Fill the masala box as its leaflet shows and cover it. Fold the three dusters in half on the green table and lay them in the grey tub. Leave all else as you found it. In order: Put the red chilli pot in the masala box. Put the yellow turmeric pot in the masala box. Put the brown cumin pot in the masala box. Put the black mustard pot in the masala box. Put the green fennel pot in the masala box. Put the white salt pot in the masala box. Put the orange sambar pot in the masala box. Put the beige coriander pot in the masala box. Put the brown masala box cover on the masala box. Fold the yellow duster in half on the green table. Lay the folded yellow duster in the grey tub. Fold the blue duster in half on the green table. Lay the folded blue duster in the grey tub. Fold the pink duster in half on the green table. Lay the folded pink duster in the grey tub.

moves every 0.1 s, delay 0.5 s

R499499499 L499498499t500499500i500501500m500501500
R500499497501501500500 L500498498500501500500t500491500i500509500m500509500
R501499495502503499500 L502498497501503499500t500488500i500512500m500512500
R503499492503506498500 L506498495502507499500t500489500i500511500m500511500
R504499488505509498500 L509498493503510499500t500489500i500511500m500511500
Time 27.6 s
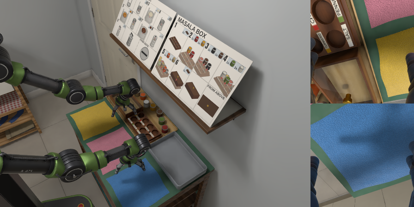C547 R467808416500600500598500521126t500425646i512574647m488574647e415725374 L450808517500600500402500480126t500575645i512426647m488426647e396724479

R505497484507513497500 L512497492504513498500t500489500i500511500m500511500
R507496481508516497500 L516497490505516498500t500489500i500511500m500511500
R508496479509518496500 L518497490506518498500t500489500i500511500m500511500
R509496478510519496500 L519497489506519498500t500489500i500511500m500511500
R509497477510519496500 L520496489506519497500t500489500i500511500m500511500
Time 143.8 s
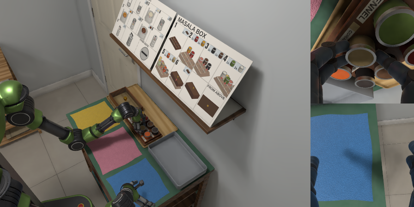C547 R486803381548582532555500417126t500425646i512574647m488574647e401810343 L480823499527596489537500593034t500526645i512474646m488475646e384806463

Lt500502500i500497500m500497500
Lt500502500i500497500m500497500
hold
Li500499500
Lt500502500m500499500
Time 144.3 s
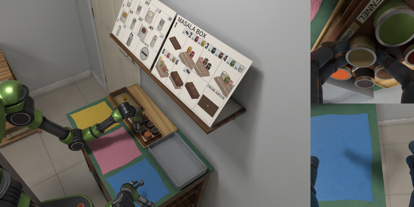C547 R486803381548582532555500417126t500425646i512574647m488574647e401810343 L480823499527596489537500593035t500526645i512474646m488474646e384806463

Lm500499500
Lt500502500i500499500
Lm500499500
L499496500
L499493499
L499489499
L499485499
L499481500
L499478500
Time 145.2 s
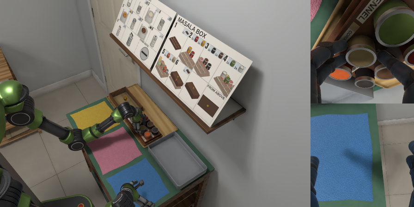C547 R486803381548582532555500417126t500425646i512574647m488574647e401810343 L480823499527596490537500593043t500531645i512470646m488471646e384806463

L499477500
L499478500
L499484500
hold
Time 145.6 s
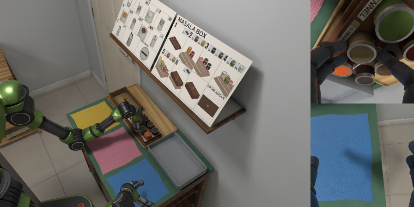C547 R486803381548582532555500417126t500425646i512574647m488574647e401810343 L480820499527596490537500593044t500531645i512470646m488470646e385805463

L499496499
hold
hold
hold
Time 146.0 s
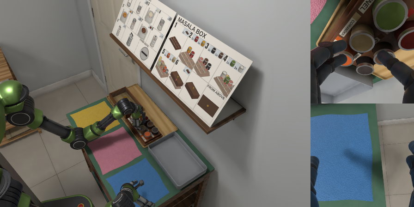C547 R486803381548582532555500417126t500425646i512574647m488574647e401810343 L480814499527596490537500593044t500531645i512470646m488470646e387804464

L496499506501499501500t500496500i500504500m500504500
L492498514501499502500t500497500i500502500m500502500
L487497526501498504500i500502500m500503500
L483495534501497505500t500497500i500502500m500502500
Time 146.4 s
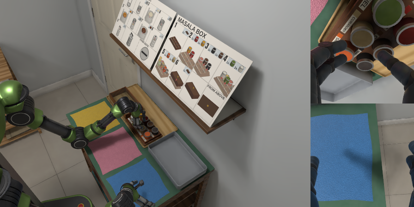C547 R486803381548582532555500417126t500425646i512574647m488574647e401810343 L480812499527596490537500593044t500531645i512470646m488470646e388803464

L480495540502497505500t500492498i500506499m500506499
L478494542502496505500t500498500i500501500m500501500
L477495543502496506500t500502501
L478494543502496506500i500499501
L478494543502497506500
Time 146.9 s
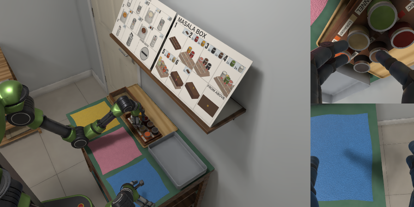C547 R486803381548582532555500417126t500425646i512574647m488574647e401810343 L478811502525596490536500593039t500528645i512472646m488472646e388803466

L478494543502497506500
L478495543502496506500
L478495543502496506500
L478494543503496506500
